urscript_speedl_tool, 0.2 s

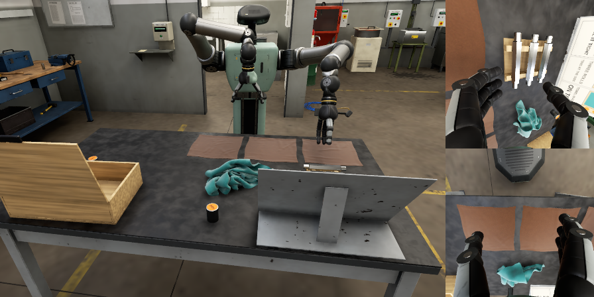R 115 452 1405, 0 100 0, 100 0 -6, 126, tips 0 -75 145, 23 74 147, 0 74 147, -23 74 147. L 415 527 1059, -8 90 -43, -15 -43 -89, 72, tips 0 51 145, 23 -39 147, 0 -39 147, -23 -39 147. Base. Camera 666, -1 46 89, 100 3 0

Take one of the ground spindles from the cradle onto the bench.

speedl(in_tool([0.000, 0.000, 0.000, 0.00, 0.00, 0.00]), a=5) # right
rq_move(0) # right
set_thumb([0.000, 0.000, 0.000]) # right
set_index([0.000, 0.000, 0.000]) # right
set_middle([0.000, 0.000, 0.000]) # right
set_ring([0.000, 0.000, 0.000]) # right
speedl(in_tool([-0.001, -0.023, 0.061, 0.00, 0.00, 0.00]), a=5) # left
rq_move(142) # left
set_thumb([0.000, -0.028, 0.003]) # left
set_index([0.000, 0.002, 0.000]) # left
set_middle([0.000, 0.002, 0.000]) # left
set_ring([0.000, 0.002, 0.000]) # left
set_base([0.000, 0.000, 0.00])
